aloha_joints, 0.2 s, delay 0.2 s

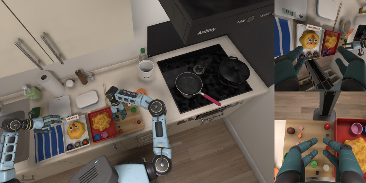R joints 93 23 -103 76 117 -95 -41, 446 -94 964, -44 1 -90, -3 100 3, 12, tips 18 -14 131, 19 14 131, -19 14 131, -19 -14 131. L joints 87 73 -70 94 -63 89 -55, 482 297 1110, 9 -52 -85, 15 -83 53, 86, tips 19 51 131, 19 -51 131, -19 -51 131, -19 51 131. Torso joints 720. Base. Camera 60 -159 2061, 44 -9 -89, -30 -95 -5
[1.512, 1.271, -1.223, 1.643, -1.097, 1.553, -0.958, 0.77, 0.019, 0.051, 0.131, 0.019, -0.051, 0.131, -0.019, -0.051, 0.131, -0.019, 0.051, 0.131, 1.627, 0.398, -1.796, 1.321, 2.035, -1.659, -0.724, 0.11, 0.018, -0.014, 0.131, 0.019, 0.014, 0.131, -0.019, 0.014, 0.131, -0.019, -0.014, 0.131, 0.720, 0.000, 0.000, 0.000]

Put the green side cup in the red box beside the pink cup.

[1.511, 1.272, -1.223, 1.641, -1.096, 1.554, -0.960, 0.77, 0.019, 0.052, 0.131, 0.019, -0.052, 0.131, -0.019, -0.051, 0.131, -0.019, 0.051, 0.131, 1.560, 0.591, -1.775, 1.167, 2.103, -1.625, -0.523, 0.11, 0.018, -0.014, 0.131, 0.019, 0.015, 0.131, -0.019, 0.015, 0.131, -0.019, -0.015, 0.131, 0.720, 0.000, 0.000, 0.000]
